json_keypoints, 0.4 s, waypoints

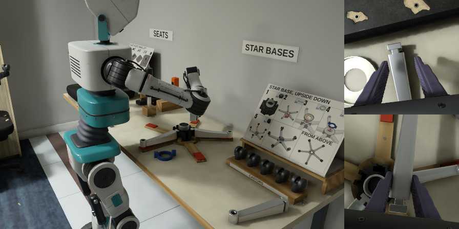R 532 -61 153, 29 22 -93, 60 -80 0, 37. L 349 680 78, 1 38 -93, 100 -2 1, 52. Base. Camera -334 -1238 692, 49 80 -35, 86 -51 1
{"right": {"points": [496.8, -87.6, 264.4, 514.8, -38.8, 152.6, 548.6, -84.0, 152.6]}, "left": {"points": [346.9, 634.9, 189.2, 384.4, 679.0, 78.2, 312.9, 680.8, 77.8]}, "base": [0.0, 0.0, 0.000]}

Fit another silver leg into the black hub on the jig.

{"right": {"points": [510.6, -6.7, 233.2, 539.0, 29.7, 122.0, 551.7, 14.3, 122.0]}, "left": {"points": [346.7, 635.2, 189.2, 384.3, 679.2, 78.2, 312.7, 681.0, 77.7]}}
